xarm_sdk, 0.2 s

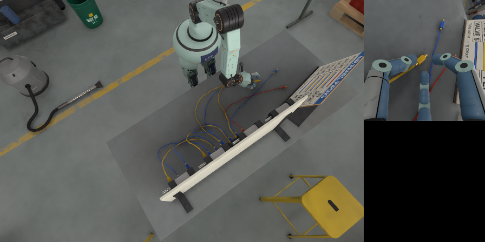R 421 100 888, 16 80 -58, 91 11 40, 30, tips 0 -23 146, 20 11 147, -20 11 146. Base. Camera 835 -601 2083, -35 14 -93, 55 83 -8
arm.set_servo_cartesian([421.3, 100.4, 888.2, 145.6, -45.2, 122.6])
arm.set_gripper_position(177)
arm.move_thumb(0.0, -22.7, 146.4)
arm.move_index(19.8, 11.5, 146.7)
arm.move_middle(-19.7, 11.5, 146.2)
base.move(0.0, 0.0, 0.0)

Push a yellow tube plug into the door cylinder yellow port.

arm.set_servo_cartesian([424.1, 108.8, 883.8, 145.6, -45.2, 117.0])
arm.move_index(19.7, 11.5, 146.8)
arm.move_middle(-19.5, 11.5, 146.1)
